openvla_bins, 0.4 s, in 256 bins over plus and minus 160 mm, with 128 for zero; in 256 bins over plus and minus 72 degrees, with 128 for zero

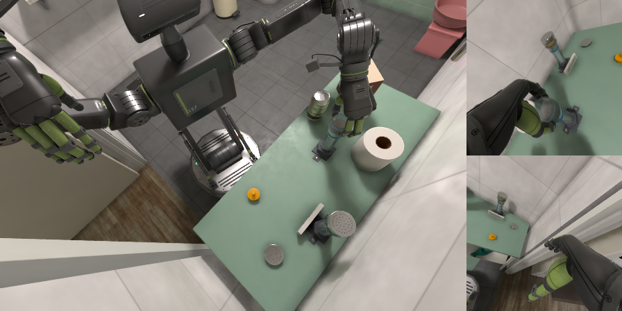R -276 -53 385, 13 39 91, 52 75 -40, 96, tips 15 -12 123, 21 106 124, 4 106 125, -13 107 122, -28 104 102. L 312 -93 606, 13 40 91, -23 -88 42, 49, tips 15 -14 124, 24 -78 125, 6 -79 125, -10 -43 56, -22 -42 51. Camera 743, -14 -39 -91

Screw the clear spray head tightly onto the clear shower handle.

128 128 128 128 128 128 255 128 128 128 128 128 128 128 128 128 128 128 128 128 128 128 129 128 128 137 153 184 91 128 128 128 128 128 128 128 128 128 128 128 128 128 128 128
